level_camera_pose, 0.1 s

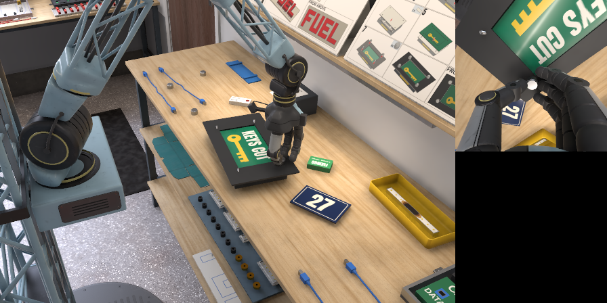R 139 788 1101, 0 100 0, 48 0 88, 19, tips 0 -19 175, 30 17 177, 0 23 178, -30 17 177. Camera 869, -1 57 82, 100 2 0
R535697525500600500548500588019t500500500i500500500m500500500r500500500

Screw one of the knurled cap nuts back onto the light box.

R535697526500600500579500561004t500502499i500501500m500494498r500501500
